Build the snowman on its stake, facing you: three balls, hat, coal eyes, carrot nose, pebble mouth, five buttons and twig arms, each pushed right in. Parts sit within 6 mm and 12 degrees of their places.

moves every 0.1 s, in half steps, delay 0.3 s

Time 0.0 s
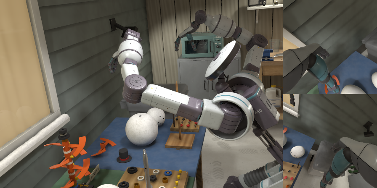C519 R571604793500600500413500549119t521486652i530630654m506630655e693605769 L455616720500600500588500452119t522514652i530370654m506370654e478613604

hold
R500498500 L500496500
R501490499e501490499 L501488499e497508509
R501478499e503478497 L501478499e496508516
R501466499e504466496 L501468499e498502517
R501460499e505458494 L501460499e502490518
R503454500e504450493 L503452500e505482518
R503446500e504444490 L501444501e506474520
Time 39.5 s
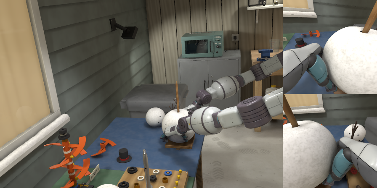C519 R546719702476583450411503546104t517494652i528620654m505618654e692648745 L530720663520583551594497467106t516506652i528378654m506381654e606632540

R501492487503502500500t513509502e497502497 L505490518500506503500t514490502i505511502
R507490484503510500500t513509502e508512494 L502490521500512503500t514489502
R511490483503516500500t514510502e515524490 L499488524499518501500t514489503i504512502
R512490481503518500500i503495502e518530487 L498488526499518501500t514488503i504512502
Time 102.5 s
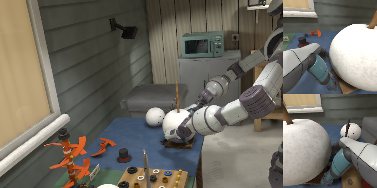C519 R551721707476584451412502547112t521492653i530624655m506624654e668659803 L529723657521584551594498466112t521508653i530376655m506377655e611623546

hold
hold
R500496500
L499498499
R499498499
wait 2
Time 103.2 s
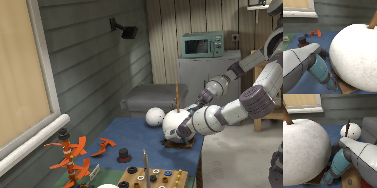C519 R551720707476584451412502547112t521491653i530624655m506624654e668659803 L529722657521584551594498466112t521508653i530376655m506376655e611623546

hold
R513484498500512500500 L485480505500512500500
R523464497500522500500e510514495 L469458509500524500500
R529440492500530500500e505512494 L459428514501530501500
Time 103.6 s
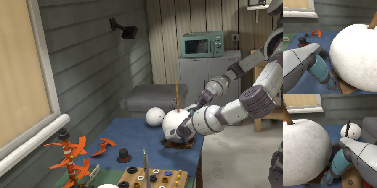C519 R550720707476584451412502547112t521491653i530624655m506624654e668659803 L529722657521584551594498466112t521508653i530376655m506376655e611623546

R527422495501528501500e496500496 L464414512500528500500
R518404495501518501500e486484503 L472398506500518500500
R508392500500508500500e478466512 L487390502
R501384501e474454516 L497386497500502500500
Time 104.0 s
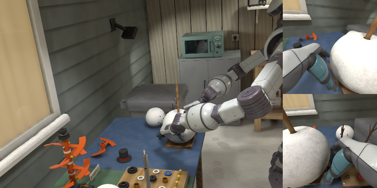C519 R555710706468584456421502562112t521492653i530624655m506624654e669661802 L523711659529584546586498450112t521508653i530376655m506376655e608624549

R501384501e471450516 L500384497
R501384501e469448515 L500386497
R501386501e469448512 L498386496
R500384500e469448509 L497384497
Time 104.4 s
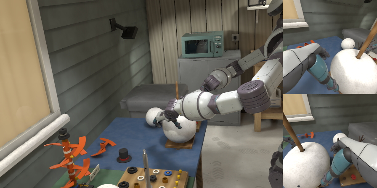C519 R556688706466584457424502565112t521492653i530624655m506624654e665653805 L521688659531584545584498447112t521508653i530376655m506376655e608615546

R500384500e468446508 L497384497
R501386501e468444505 L499386499
R500384503e468442505 L499384499
R500384503e468440502 L498384496
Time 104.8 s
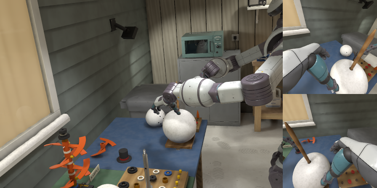C519 R557665706466584457424502564112t521492653i530624655m506624654e659643807 L521665658531584545585498447112t521508653i530376655m506376655e610606543

R501388501e469440501 L498386496
R501386501e469438498 L497386497
R500388500e470438497 L499388499
R500404500e473446497 L499406499
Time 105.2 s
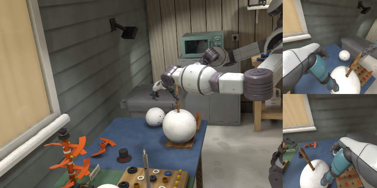C519 R557642707466584457424502564112t521492653i530624655m506624654e653631808 L521642658531584545585498447112t521508653i530376655m506376655e610601541

R499424501e479456496 L499424499
R500456503 L499456499
hold
R500500500
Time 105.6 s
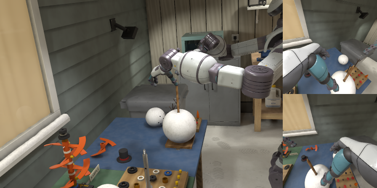C519 R557622707466584457423502564112t521492653i530624655m506624654e647620807 L521622657531584545585498447112t521508653i530376655m506376655e608599543

hold
hold
hold
B500502500
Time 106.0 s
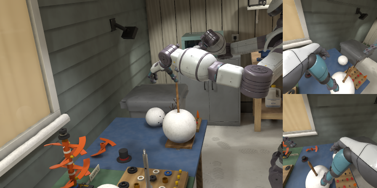C519 R557620707466584457423502564112t521492653i530624655m506624654e647619807 L520620657531584545584498446112t521508653i530376655m506376655e608599543

B500505501
B500508501
B500510502
R498500496 B500512502
B500514502
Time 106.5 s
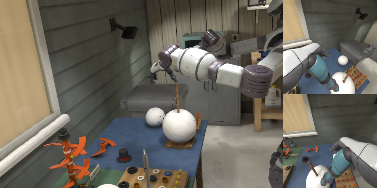C519 R557620706466584457423502564112t521492653i530624655m506624654e646619806 L520620656531584545585498447112t521508653i530376655m506376655e608599541

B500517502
B499519503
B499522504
B500524504
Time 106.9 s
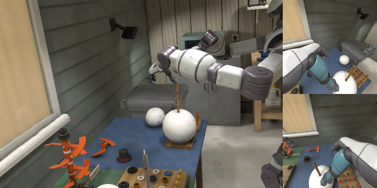C519 R554620700467584457423502564112t521492653i530624655m506624654e643619800 L517620650531584545585498447112t521508653i530376655m506376655e606599536

B500526504
B500528504
B499530504
B499532505
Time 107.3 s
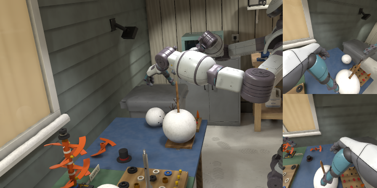C519 R550620689467584456422502563112t521492653i530624655m506624654e637619791 L513620639530584546585498448112t521508653i530376655m506376655e603599526

B499533505
B500535505
B500536505
B500538506
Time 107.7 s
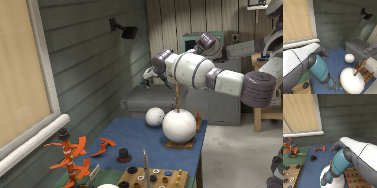C519 R544620676468584456421502562112t521492653i530624655m506624654e630619779 L508620625530584546586498449112t521508653i530376655m506376655e600599513

B499539506
B499540506
B499541506
B499542507
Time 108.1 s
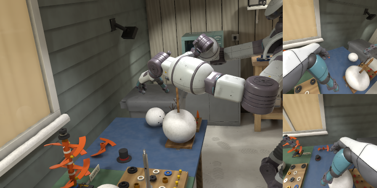C519 R537620660468584455420502561112t521492653i530624655m506624654e622619764 L502620608529584547587498450112t521508653i530376655m506376655e595599498

B499543507
B500543507
L500500500 B500543506
B499543506
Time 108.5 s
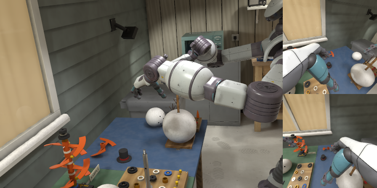C519 R530620642469584455419502559112t521492653i530624655m506624654e613619747 L496620589528584547588498452112t521508653i530376655m506376655e591599481

B499544507
B499544507
B499543507
B499543506
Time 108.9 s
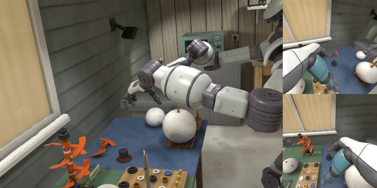C519 R523620623470584454418502558112t521492653i530624655m506624654e604619730 L490620570527584548589498454112t521508653i530376655m506376655e587599463

B500542506
B500542506
B499541507
B499540507
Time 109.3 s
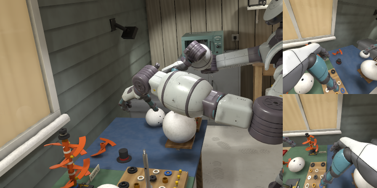C519 R516620603471584454417502556112t521492653i530624655m506624654e595619712 L484620550526584548589498455112t521508653i530376655m506376655e583599445

B499539506
B500537505
B499536505
B499534505
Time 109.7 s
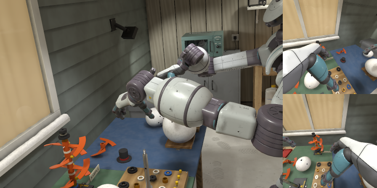C519 R510620585472584453416502555112t521492653i530624655m506624654e587619695 L479620531525584549590498457112t521508653i530376655m506376655e580599428

B499533505
B500531505
B500530505
B500528504
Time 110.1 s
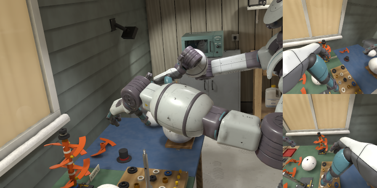C519 R505620570472584453415502553112t521492653i530624655m506624654e581619681 L475620515525584549591498458112t521508653i530376655m506376655e577599414

B500526504
B500523504
B499521503
B499519503
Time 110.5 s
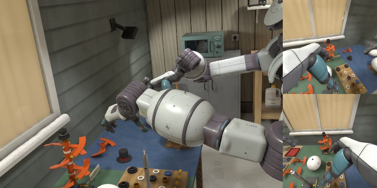C519 R501620557473584453415502552112t521492653i530624655m506624654e575619669 L472620502524584549591498459112t521508653i530376655m506376655e575599402

B500516502
B500514502
B500512502
B500509502
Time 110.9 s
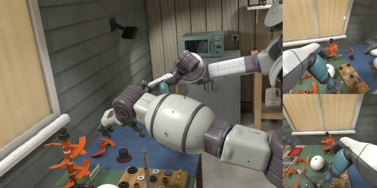C519 R499620548473584452414502552112t521492653i530624655m506624654e572619661 L470620493524584550592498460112t521508653i530376655m506376655e574599394

B500506501
B500504500
hold
hold
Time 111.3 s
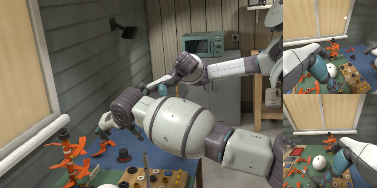C519 R498620543474584452414502551112t521492653i530624655m506624654e570619657 L469620488523583550592498461112t521508653i530376655m506376655e574599390

hold
R482526502t500502500i500498500m500498500 L483526503t501498500i500502500m500502500
R460554501t500505500i500495500m500494500 L465554505500498500500t501494500i500506500m500505500
R442584503500498500500t500508500i500492500m500491500e511540497 L449582507t500491500i500509500m500509500
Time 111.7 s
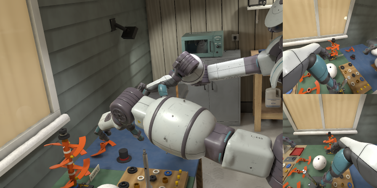C519 R498620543474584452414502551112t521492653i530624655m506624654e570619656 L469620488523584550592498461112t521508653i530376655m506376655e574599389

R432590505t500510500i500490500m500489500e511538497 L442588509500496500500t500490500i500510500m500510500
R431592506500498500500t500511500i500489500m500489500e511538494 L441592510500496500500t500489500i500510500m500511500
R435592505t500509500i500496500m500495500e508542488 L442594512500496500500t500497500i500502500m500501500
R435590505499498501500t500503500i500496500m500495500e508540486 L444592510499496501500t500486500i500508500m500504499
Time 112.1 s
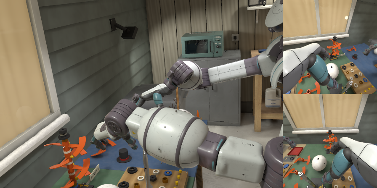C519 R488634544474584452414502550096t521500654i530616655m506615654e572626656 L460633489523583550592498462095t521499653i530385655m506384655e568605393

R435592505499498501500t500499500i500501500m500499500e507538484 L442594509499496501500t500499500i500502500m500502500
R432592505t500504500i500496500m500497500e505536480 L441594510499496501500t500498500i500502500m500502500
R432594505500498500500t500499500i500499500m500499500e504534476 L441594510500494500500t500489499i500508500m500506500
R434594506i501500500e501534473 L442594509t500501500i500501500m500502500
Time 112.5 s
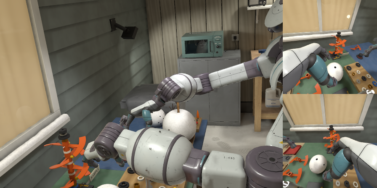C519 R474652545476584452413503549082t521507654i530609655m506608654e573633653 L449652492522584550593497464077t521489653i530393655m506390654e561614400

R434592506t500507500i500495500m500497500e498532470 L442592509499496501500i500499500
R438598505499500501500t500500499i500499500m499500500e498534468 L447598510499496501500
R438596502t500501500m500499500e496530463 L448596511499496501500i500498500
R443596502499498501500m500501500e497530459 L452596510499496501500
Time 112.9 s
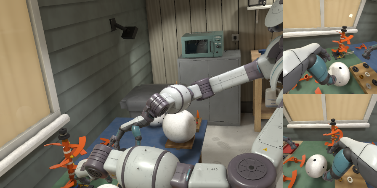C519 R461671546477584451412503548080t521507654i530608655m506607654e572639647 L437671493521583551594497466074t521488653i530395655m506393654e554624410

R450598500e497530456 L459596511499496501500
R465582500m500501500e500528465 L473580508
R480558498e501522473 L486558506
R490536499e502514486 L494534503499498501500
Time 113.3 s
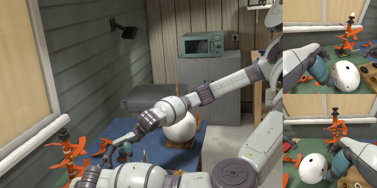C519 R449690546478584450411504546078t521508654i530607655m506606654e571645639 L427690496520583551595497468078t521491653i530393655m506393654e547634422

R497520497 L500520503
R499514499 L500510500
L499506501
hold
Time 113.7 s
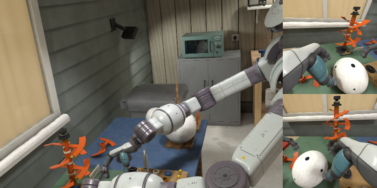C519 R446699546477584450412503546078t521508654i530607655m506607654e571648635 L425699497519584551595497469078t521491653i530393655m506393654e546637426

hold
hold
hold
R503524500 L507528498
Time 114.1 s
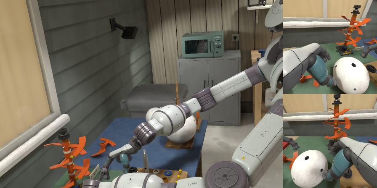C519 R446700546477584450412503547078t521508654i530607655m506607654e571648635 L425700497519584551595497469078t521491653i530393655m506393654e546638426

R504550498501500501500 L513560498
R506580497 L516590501
R503586494e511532477 L509590505
R500584492 L507584510
R497574486 L509576517e499530530
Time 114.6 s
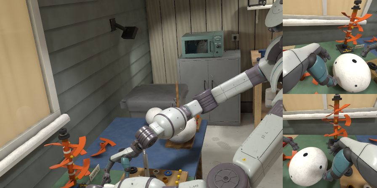C519 R447709545477584451412503547078t521508654i530607655m506607654e573653632 L427710497519584551595497469078t521491653i530393655m506393654e547642428

R495560482 L509562520e499524524
R492548482 L508548518e501520520
R494530483500500500500 L508530515e500514511
R494512486 L506512514
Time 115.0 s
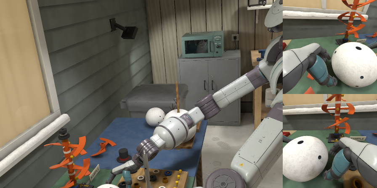C519 R446724543477584451412503546078t521508654i530607655m506607654e574658626 L429725500519584551595497469078t521491653i530393655m506393654e547649434

R495498487 L505498513
R497500489 L506500511
R495502490 L506502511
R494500489 L505500510
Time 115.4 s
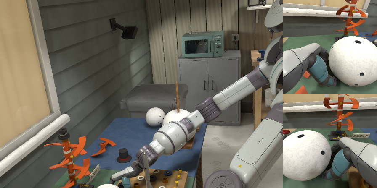C519 R445728540477584451411503546078t521508654i530607655m506607654e573659621 L430729503519584551595497469078t521491653i530393655m506393654e548651435

R495498487 L503500511
R495498487 L505498513
R497494492t501502500i500498500m500499500 L505494510
R500486494t502506500i500495500m500498500 L503488506i501500500
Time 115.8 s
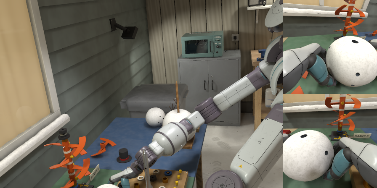C519 R444728538477584451412503546079t520508654i530607655m506607654e573659618 L431729504519584551595497469079t521492653i529392655m506393654e548651435

R500476497t503510500i501493500m500497500 L502478504t502496500i501504500m500502500
R500468497t503511500i501492500m500497500 L503468506t503491500i501507500m500503500
R501462496t504509500 L503462506t504488500i501510500m500504500
R501464496t504505500i501495500e492484512 L503464506
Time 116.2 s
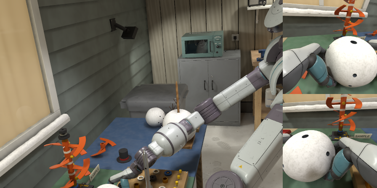C519 R443727537477584451412503547077t518509653i529607655m506605654e572659618 L431728505519584551595497469082t519493653i529390654m506393654e548650434

R500474494t505502500i501496500 L502476504t505493501i501507501m500501500
R498486493t504500500i501497500 Lt504497500i501504500m500499500
Ri501498500m500501500 Lt504500500i501503500m500498500
Rt504500500 Lt504500500i501502500
